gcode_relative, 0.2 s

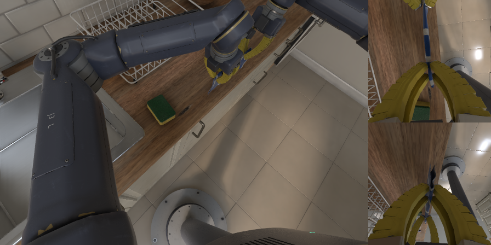R 645 -145 1012, -19 24 -95, -78 -63 0, 2. L 555 -32 1012, 19 -24 -95, -78 -63 0, 2. Camera 176 185 1495, 40 -15 -91, -11 -99 11

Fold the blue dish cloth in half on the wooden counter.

T1 G91 G1 X-25.6 Y-20.5 Z-2.1 A0.0 B0.0 C0.0 S5.0
T2 G91 G1 X-25.4 Y-20.5 Z-2.0 A0.0 B0.0 C0.0 S5.4
